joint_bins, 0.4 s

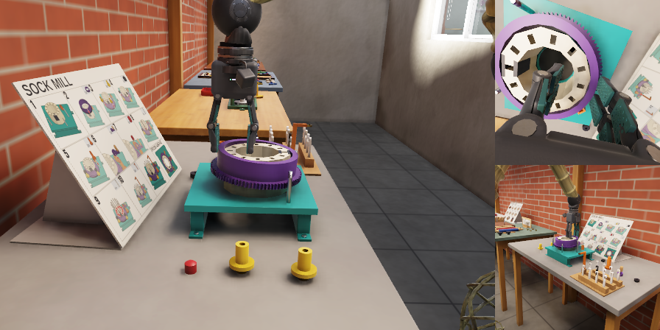R joints 149 -12 12 105 6 -42 100, 709 -26 148, 1 0 -100, 100 3 1, 53. Torso joints 545. Base. Camera 657 751 346, 3 -95 -30, -100 -4 3

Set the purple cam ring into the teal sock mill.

124 127 128 129 128 134 127 115 128 128 128 128
